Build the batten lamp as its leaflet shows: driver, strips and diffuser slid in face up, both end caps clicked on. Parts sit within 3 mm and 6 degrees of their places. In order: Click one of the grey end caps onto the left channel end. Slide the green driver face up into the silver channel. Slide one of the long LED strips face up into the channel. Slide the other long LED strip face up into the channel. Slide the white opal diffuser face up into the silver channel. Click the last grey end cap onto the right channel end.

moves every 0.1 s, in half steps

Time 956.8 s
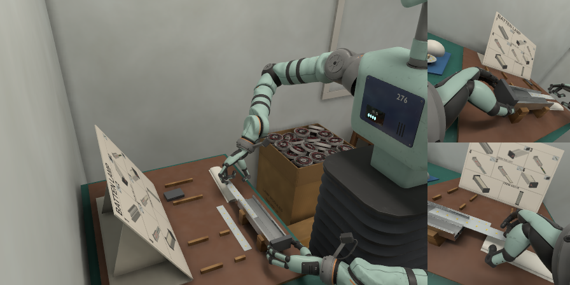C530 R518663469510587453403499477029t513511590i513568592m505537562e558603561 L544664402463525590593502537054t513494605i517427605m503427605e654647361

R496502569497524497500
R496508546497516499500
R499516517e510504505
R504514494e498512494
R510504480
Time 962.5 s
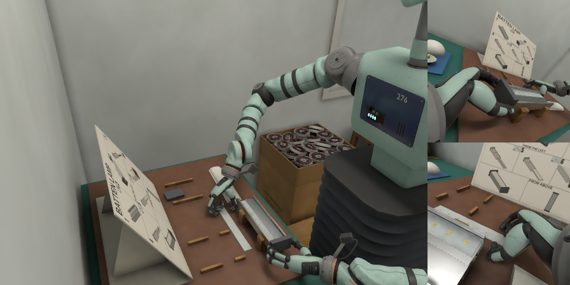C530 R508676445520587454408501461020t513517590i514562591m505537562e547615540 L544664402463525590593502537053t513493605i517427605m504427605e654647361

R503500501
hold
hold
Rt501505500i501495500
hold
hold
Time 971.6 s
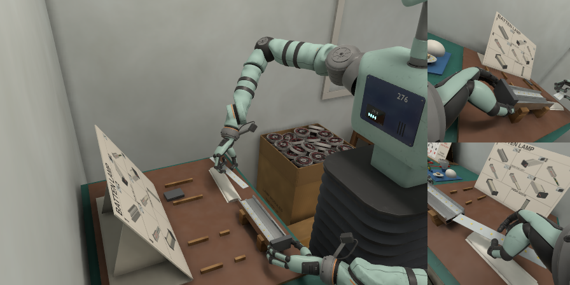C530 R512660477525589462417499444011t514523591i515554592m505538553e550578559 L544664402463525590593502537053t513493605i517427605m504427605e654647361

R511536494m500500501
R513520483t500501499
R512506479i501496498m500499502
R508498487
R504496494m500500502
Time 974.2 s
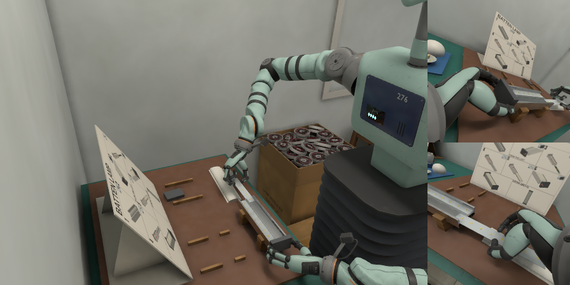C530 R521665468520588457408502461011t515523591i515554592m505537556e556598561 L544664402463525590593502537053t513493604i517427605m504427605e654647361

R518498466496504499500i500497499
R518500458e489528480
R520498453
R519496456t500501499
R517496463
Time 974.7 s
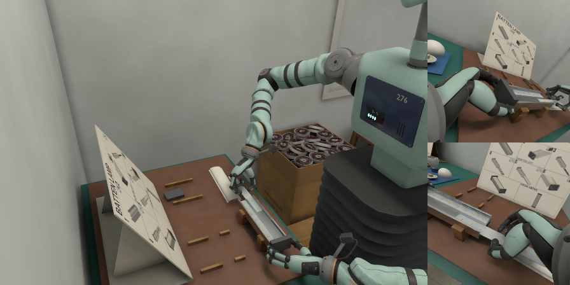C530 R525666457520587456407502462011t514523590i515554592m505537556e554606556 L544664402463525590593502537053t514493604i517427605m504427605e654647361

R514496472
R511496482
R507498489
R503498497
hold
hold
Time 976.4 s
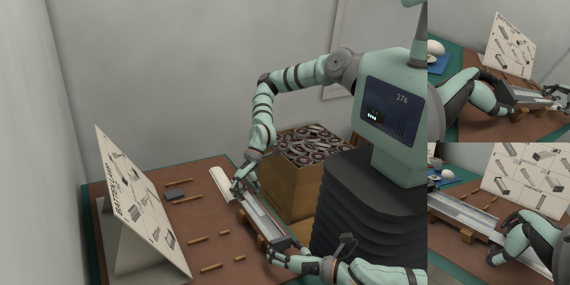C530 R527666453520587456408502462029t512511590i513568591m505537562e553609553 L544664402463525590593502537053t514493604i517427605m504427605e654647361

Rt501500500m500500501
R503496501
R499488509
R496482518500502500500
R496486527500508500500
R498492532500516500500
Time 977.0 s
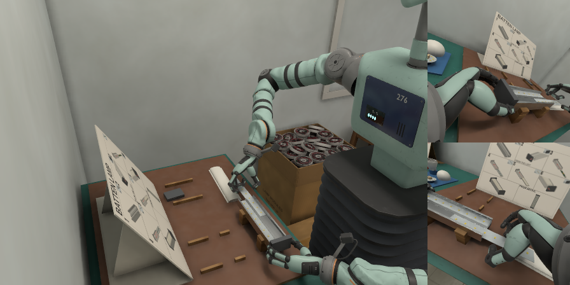C530 R525663458518587455406502466029t513511591i513568591m505537562e555607556 L544664402463525590593502537053t514493604i517427605m504427605e654647361

R498496545498526501500
R497498556498534501500
R497500562499536503500
R499500559499536503500
R498500551501532502500e533498523
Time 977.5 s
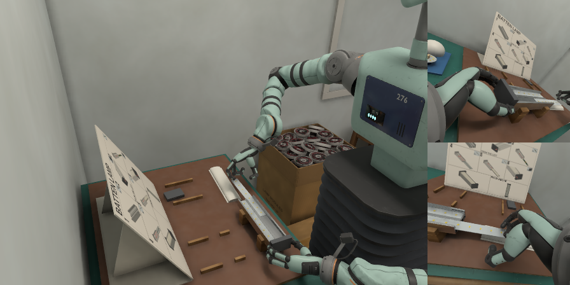C530 R524663473502587450400501497029t513511591i513568591m505537562e566607564 L544664402463525590593502537053t514493604i517427605m504427605e654647361

R499502542500526500500
R500510525500518500500
R501518510
R506512492501502502500
R511504477
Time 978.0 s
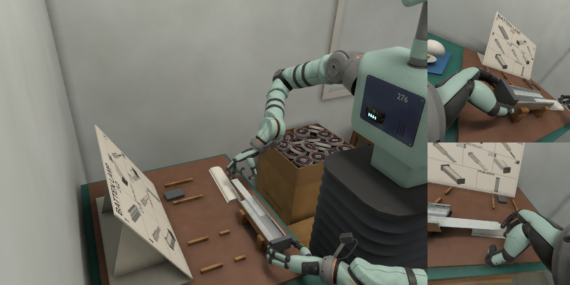C530 R524667477496587450400500508029t513511591i513568591m505537562e570610566 L544664402463525590593502537053t514493604i517427605m504427605e654647361

R516498465
R521496455
R525496443e489546461
R529494434e488552451
R530494433e492556446
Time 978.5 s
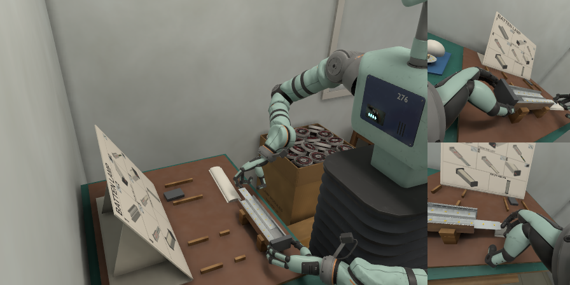C530 R530666462496587451400500508029t513511591i513568591m505537562e568622556 L544664402463525590593502537053t514493604i517427605m504427605e654647361

R528494438e495552447
R522496451e498540456
R516496465e500526468
R511496477e499516477
R509496482
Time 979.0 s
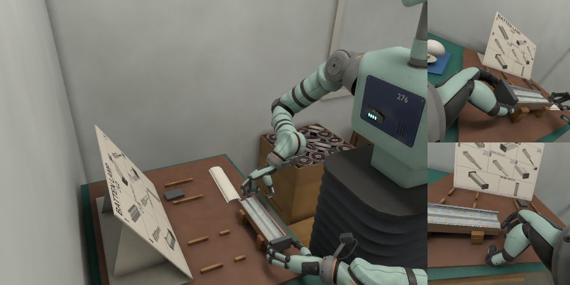C530 R534666451496587451400500508029t513511591i513568591m505537562e568632545 L544664402463525590593502537053t514493604i517427605m504427605e654647361

R507496489
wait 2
Ri500498500
hold
R502494499i500497500
R501494502
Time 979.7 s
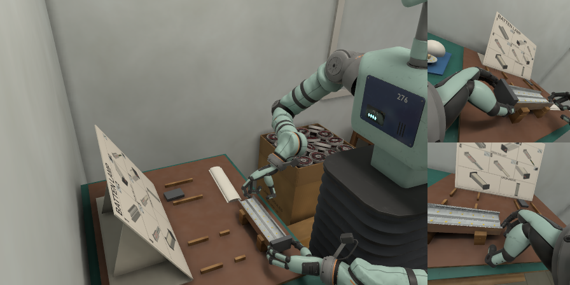C530 R535666450496587451400500508029t513511591i513568591m505537562e568633544 L544664402463525590593502537053t513493604i517427605m504427605e654647361

hold
R501496502i500499500
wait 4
R501496502
hold
R503496501i500501500
R504496499
hold
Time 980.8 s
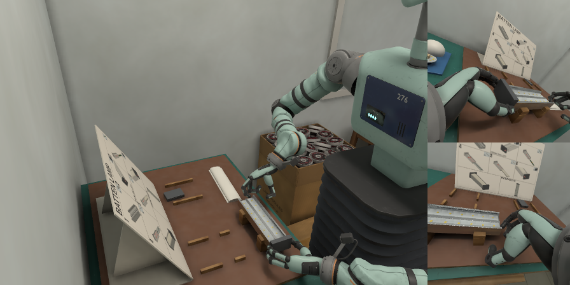C530 R535665450496587451400500508029t513511591i513568592m505537562e568632544 L544664402463525590593502537053t513493604i517427605m504427605e654647361

hold
Ri500500499
hold
Rt500498500i500502499
R497496511
R493496523i500502500
R488492534
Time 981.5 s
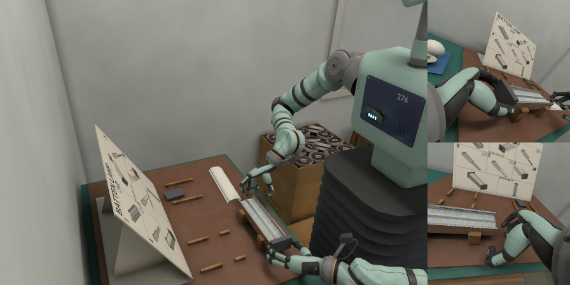C530 R533665454496587451400500508031t513509591i513570591m505537562e568631547 L544664402463525590593502537053t514493604i517427605m504427605e654647361

R485486539i500500501
R487482532e491466530
R489484525500498500500
R478492530502490499500
R465498541506480500500
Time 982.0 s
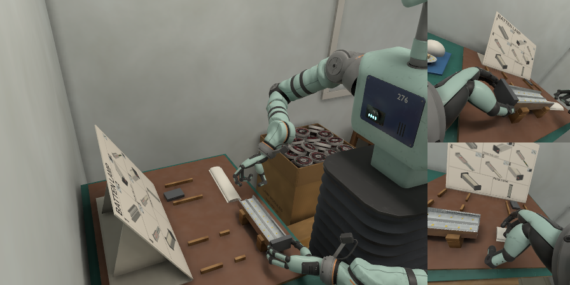C530 R528663463499587452400500502031t513509591i513570592m505537562e566621556 L544664402463525590593502537053t514493604i517427605m504427605e654647361

R454504551508474499500
R446506560508470497500
R443506563508468499500
R444506561506470500500
R456506551506476498500
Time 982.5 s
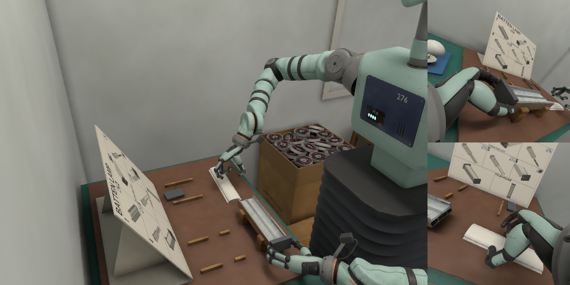C530 R513665479512591460403502475031t513509591i513570592m505537562e561599564 L544664402463525590593502537053t513493604i517427605m504427605e654647361

R468506536504482501500
R482510521503488501500
R495514510
R501510502
R502502499
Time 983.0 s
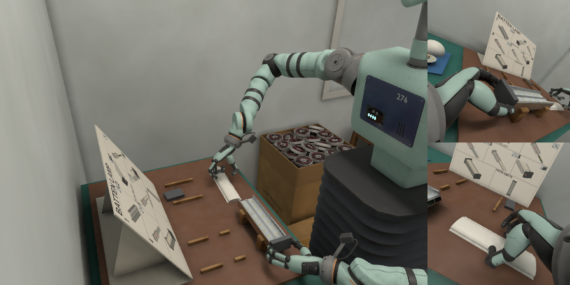C530 R510669483515591462405502468031t513509591i513570592m505537562e558594564 L544664402463525590593502537053t514493604i517427605m504427605e654647361

hold
hold
R502506499
R502516499e496510493
R504524499
R502528499
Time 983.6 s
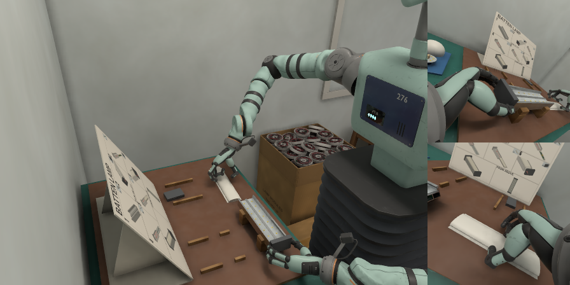C530 R510673483515591462405502468031t513509591i513570592m505537562e558596563 L544664402463525590593502537053t514493604i517427605m504427605e654647361

R502522499
R502514499
R502506499
hold
hold
Rt500505499i500495500
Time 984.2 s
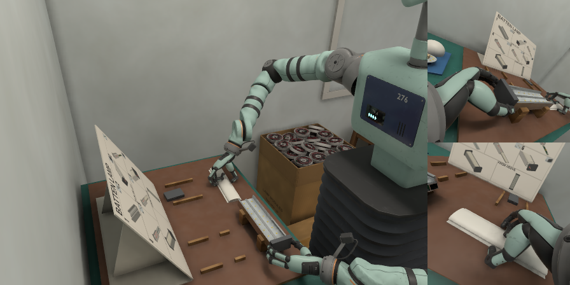C530 R510676483515591462405502468031t513509591i513569591m505537562e558599562 L544664402463525590593502537053t514493604i517427605m504427605e654647361

hold
Rt500505500
Rt500501500i500499500
Rt500504499i501495499m500500499
Rt500509498i501491498m500500497
Rt501512498i502488497
Rm500500497
Rm500500497
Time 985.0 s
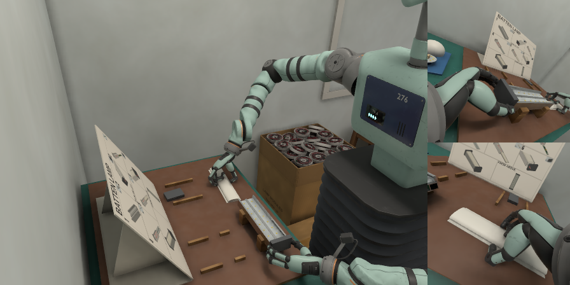C530 R510676483515591462405502468028t514512591i514568591m505537559e558599562 L544664402463525590593502537053t514493604i517427605m504427605e654647361

hold
Rm500500497
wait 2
R504490499t500511497m500500498
R504478499
R503458497500498500500
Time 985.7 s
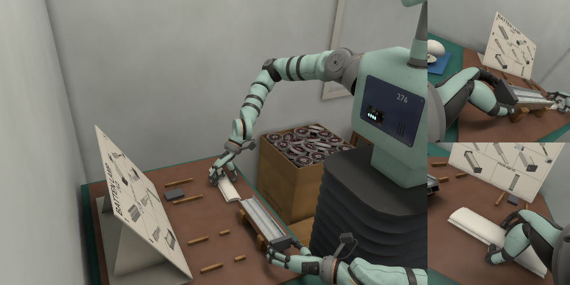C530 R510674483515591462405502468028t514513591i514568591m505537555e558598563 L544664402463525590593502537053t514493604i517427605m504427605e654647361

R504444494500496500500i501487497m500501498
R510446486501490502500
R515458476501484502500
R516474467500484500500
R516490465500490500500
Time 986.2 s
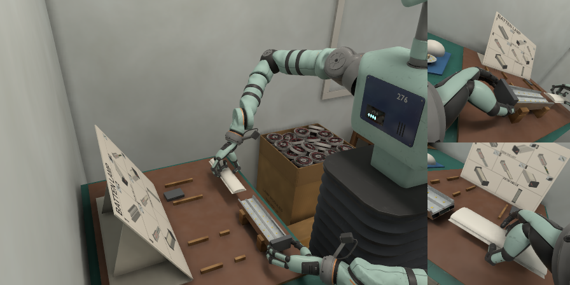C530 R512663478518592464409502459028t514513591i513569592m505538553e556590563 L544664402463525590593502537053t514493604i517427605m504427605e654647361

R515496470498494501500
R511498477
R506498487
hold
hold
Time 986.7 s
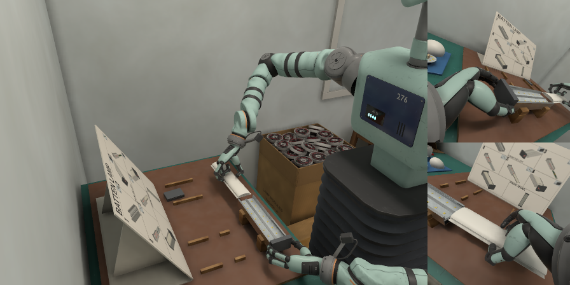C530 R514663473519591464410501456028t514513591i513569592m505538553e554593561 L544664402463525590593502537053t514493604i517427605m504427605e654647361

hold
R506498498501500502500
R507498496499498503500
R505496496499498503500
hold
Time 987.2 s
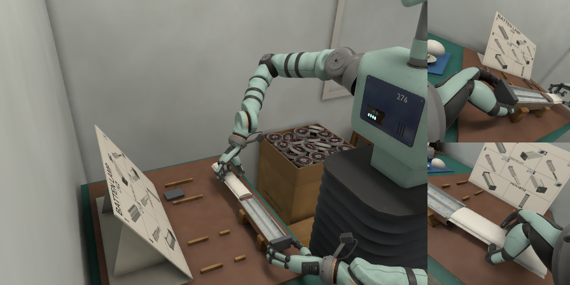C530 R515663473518592464410500456028t514513591i513569592m505538553e555594561 L544664402463525590593502537053t514493604i517427605m504427605e654647361

hold
R503496497
R504496494
R504496494
R504498494
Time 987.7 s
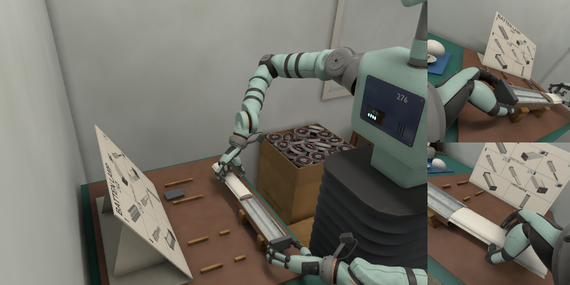C530 R515663472518592464410500456028t514513591i513569592m505538553e555594561 L544664402463525590593502537053t514493604i517427605m504427605e654647361

R503498495
R499496496
R501496496
R504496494
Rt498510497i502486496
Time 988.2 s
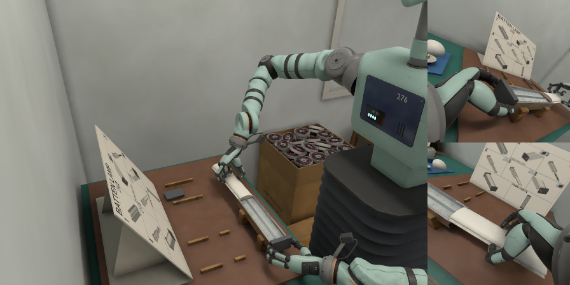C530 R515663471518592464410500456028t514513591i513569592m505538553e554595560 L544664402463525590593502537053t514493604i517427605m504427605e654647361

hold
R502498499
hold
R504496499
R511496494502506499500
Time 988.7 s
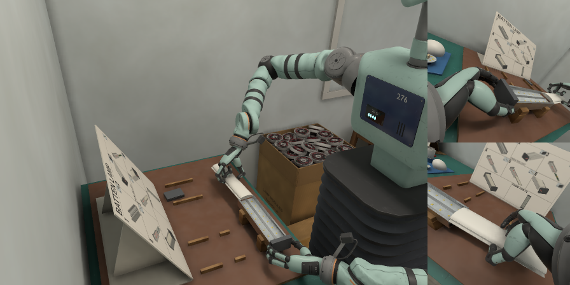C530 R516663470517592464410500456028t513513591i513569592m505538553e554595560 L544664402463525590593502537053t514493604i517427605m504427605e654647361

R516498491501512497500
R516498484499510498500
R514496479
R513496475
R515496468
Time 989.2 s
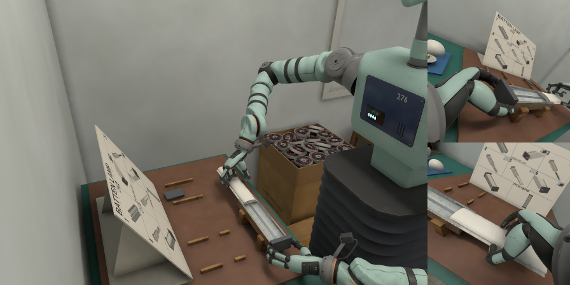C530 R519663465516591463408501462028t512513591i513569592m505538553e554601558 L544664402463525590593502537053t514493604i517427605m504427605e654647361

R517498463e486520477
R520498460
R520496460
R517496463
R512496473
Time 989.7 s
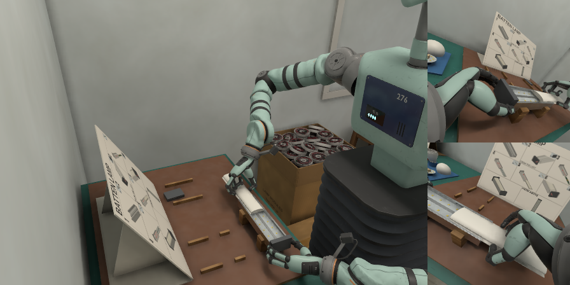C530 R523663454516592463408501462028t512513591i513569592m505538553e551607552 L544664402463525590593502537053t514493604i517427605m504427605e654647361

R509496482
hold
R503498497
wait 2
Rt500508498i501490498
Rt500503499i500496499
Rt500499500i500500501
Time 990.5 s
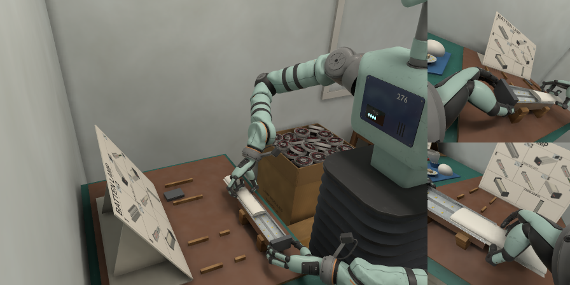C530 R524663452517591463408501461028t512513591i513569592m505538553e551609550 L544664402463525590593502537053t514493604i517427605m504427605e654647361

Rt499499500i500502502
Rt499498500i500503503
Rt500497502i500503504
Rt500494505i500506507m500500501
Rt500492508i500506507m500499505
Rt500493506i500504503m500498506
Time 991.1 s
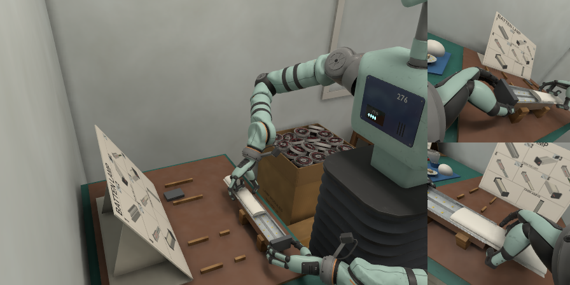C530 R524663452516591463408501461040t512505597i512577601m505537555e551609550 L544664402463525590593502537053t514493604i517427605m504427605e654647361

Rt501495504m500499506
Rm500500505
hold
R503494501t500499500
R500484506m500500501
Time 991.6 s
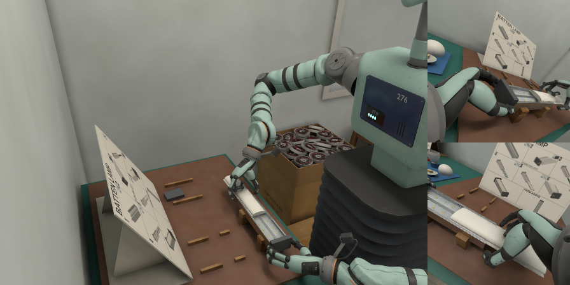C530 R524663453517591463408501461043t513501600i513577600m505536561e551609550 L544664402463525590593502537053t514493604i517427605m504427605e654647361

R498474513m500500501
R497474522498502501500
R496480537496502499500
R496486563489504497500
R497492585484508495500 Lt501468494i499520497m501512498
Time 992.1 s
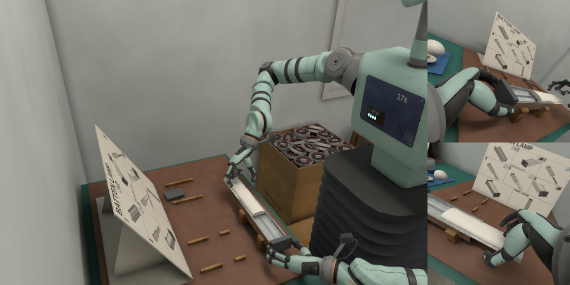C530 R522658464516589457407500464043t513501600i513577600m505536562e555601559 L544664402463525590593502537053t514493604i517427605m504427605e654647361

R498496595483510493500
R499498591483510493500
R498504570486506496500
R499512542491504497500
R501518516
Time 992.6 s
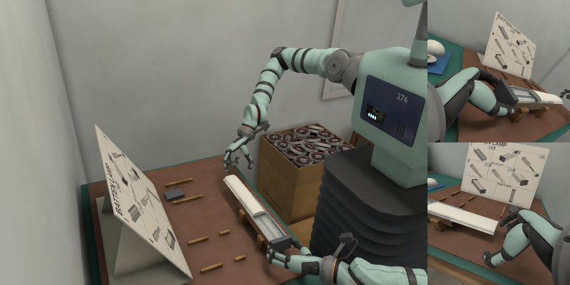C530 R522660483517582445405500470043t513501600i513577600m505536562e567589571 L544664402463525590593502537054t513494605i516427605m505427605e654647361

R503520501
R508512487
R513502475
R516496461e492526488
R521496449
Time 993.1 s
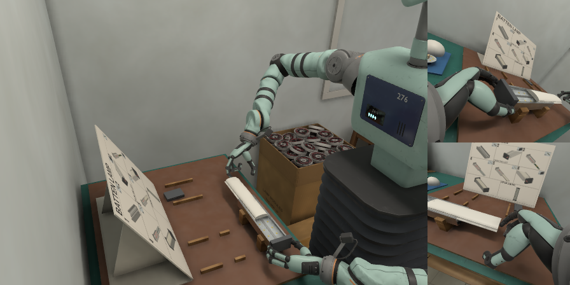C530 R524662476517582445404500470043t513501600i512577600m505536562e567596569 L544664402463525590593502537054t513494605i516427605m505427605e654647361

R527496441i500500501
R529494436
R529494434
R528496438
R522496453
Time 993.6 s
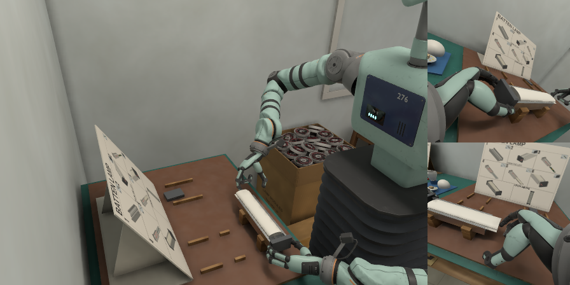C530 R531662459517582445404500470043t513501600i512578601m505536562e564610561 L544664402463525590593502537054t513494605i516428605m505427605e654647361

R515494468
R513494477
R511496482
R507496489
hold
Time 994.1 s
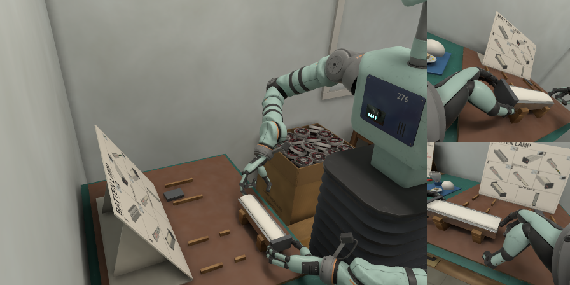C530 R533662454517582445404500470043t513501600i512578601m505536562e563616557 L544664402463525590593502537054t513494605i516428605m505427605e654647361

hold
hold
R496498512t500497504i500504504
R492496526t503496505e500474519
R488490534t501497504e500462525
R487484536e500458525
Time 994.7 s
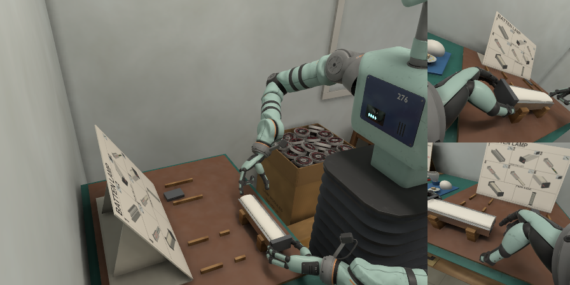C530 R532661459517582445404500470050t514497604i512582605m505536562e563611560 L544664402463525590593502537054t513494605i516428605m505427605e654647361

R484482528503500501500t498500500
R480482517505500503500t499500500
R465488509513498506500
R447494505521496508500 Lt502467494m500512498
R431498502527494510500
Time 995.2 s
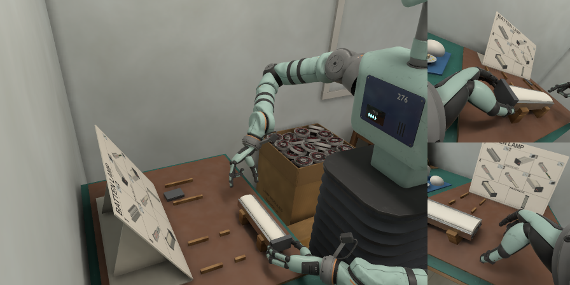C530 R522658464515587454405500469049t513497604i512582605m505536562e558603561 L544664402463525590593502537054t513494605i516427605m505427605e654647361

R422500501532494513500
R418500502532494515500
R418500502532494515500
R418500502534494514500
R418500502534494514500
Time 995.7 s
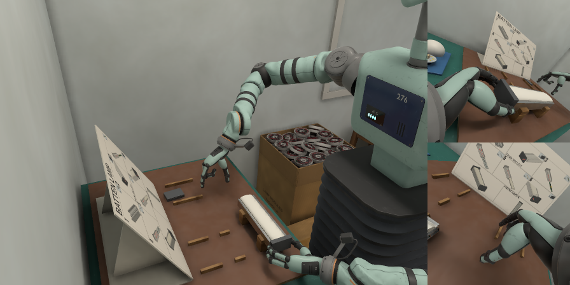C530 R499660465506598483407499462049t513497604i512582605m505536562e545599549 L544664402463525590593502537054t513494605i516427605m505427605e654647361

R418500502532494515500
R418502502532494515500
R418502502532494515500
R420502501532494515500e468496437
R435504501528496514500e475496445
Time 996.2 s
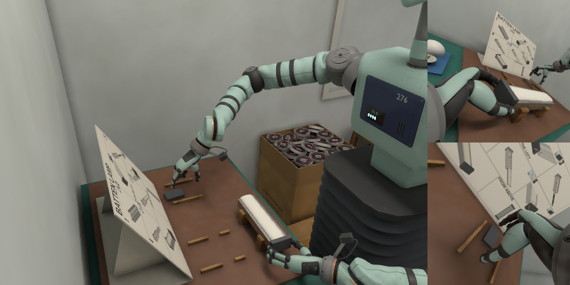C530 R475661467494599514410500456049t513497604i512582605m505536562e536598533 L544664402463525590593502537054t513494605i516427605m505427605e654647361

R452504501520496510500
R473512501513498506500
R490516501
R499512503
hold
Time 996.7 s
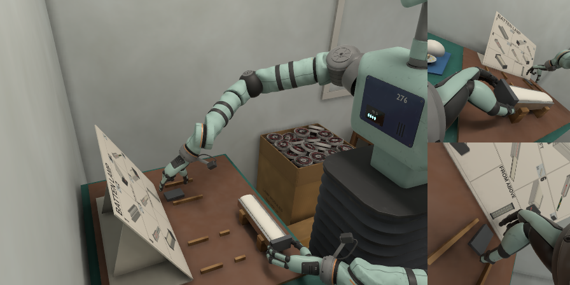C530 R467665468489597524411501455049t513497604i512582605m505536562e534599526 L544664402463525590593502537054t513494605i516427605m505427605e654647361

hold
hold
Ri501500500m500500501
R502496499t500498500i502502500m499501510
Rt500495500i503505500m498509527
Rt500493499i504507499m498533539
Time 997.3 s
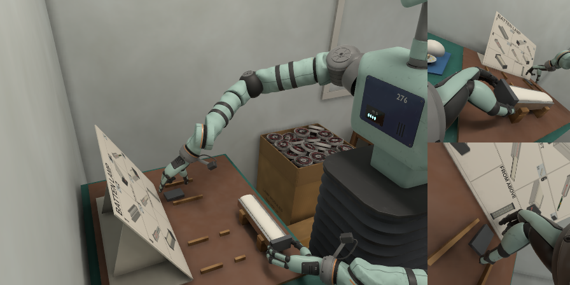C530 R467665467489597523411500455056t513494604i515586605m504539581e534599526 L544664402463525590593502537054t513494605i516427605m505427605e654647361

Ri504505499m499550532
Rt500497499m500539516
Rm501526503
hold
hold
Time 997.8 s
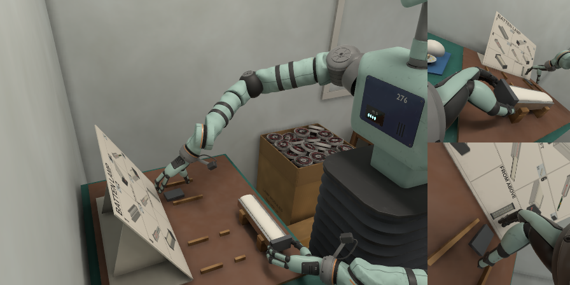C530 R467665467489597523411500455081t513490603i518586605m504588606e534599526 L544664402463525590593502537054t513494605i516427605m505427605e654647361

hold
hold
hold
hold
hold
hold
hold
Lt502467493i501520498m499512498
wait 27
R502506499t500507502i500495501m500496500
R502516499i500495501
R503524501501500502500t500506501i500496500m500496500
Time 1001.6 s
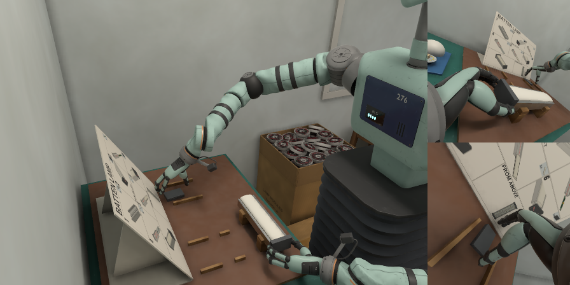C530 R467667467489597523411500455078t513494604i518582606m504586605e534601525 L544664402463525590593502537053t514494605i517427605m504427605e654647361

R503528501t500503500i500501499m500496500
R503522501
R502514499
R502506499t500508501i500502499m500498500
Rt499500500i500506498m500499500
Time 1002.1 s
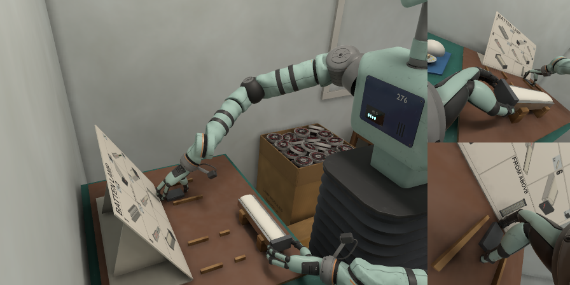C530 R467673467488596524411500455070t513498605i518579607m504582605e535604524 L544664402463525590593502537053t514494605i517427605m504427605e654647361

Rt500499500i500503498
hold
Rt500501500i500503499m500497500
Rt500504500m500495500
hold
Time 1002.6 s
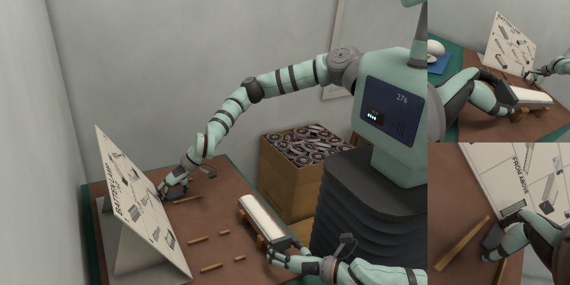C530 R467673467488596524411500455066t513500605i517579607m504578605e535604524 L544664402463525590593502537053t514494605i517427605m504427605e654647361

Rt500503500i501508498m500495500
Rt500503500m500495500
Rt500503500m500495500
Rt500503500m500495500
Ri500499500m500499500
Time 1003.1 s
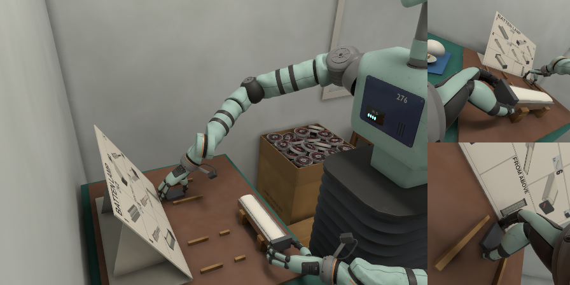C530 R468673467488596524411500455063t513503605i518585606m504573606e535604524 L544664402463525590593502537053t514494605i517427605m504427605e654647361

Rt500513500i499492502m500496499
Rt501524498i499485503m500492499
Rt501527496i499484502m500490498
Ri500488501m500485498 Li499520498m501512498
Rt501524496i500489501m500484498
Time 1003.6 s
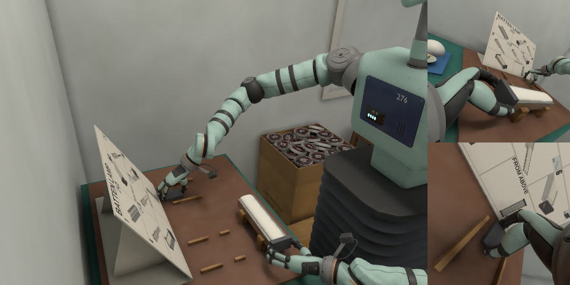C530 R467673467488596524411500455055t514509605i517577607m503575605e535604524 L544664402463525590593502537053t514494605i517427605m504427605e654647361

Rt500523496m500483497
hold
R503496501t500529494i500485500m501482497 Lt503462491i499524496m500514497
R503486501t501539488i500478499m501479495 Lt504453484i500530493m500517496
R503474501t502541487i500478499 Lt504452483i500531493
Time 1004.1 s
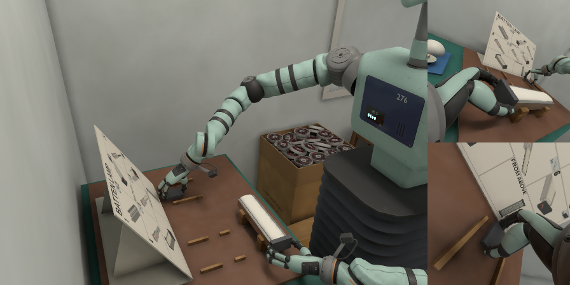C530 R468671467488596524411500455054t513509605i517575607m504574605e535603524 L544664402463525590593502537053t514493605i517428605m505427605e654647361

R503460501499500498500t502543486i500477498m500477495 Lm500518496
R506452500495500497500 Lt504452483
R516462499488500496500
R527480499482500491500
R535492499475500487500
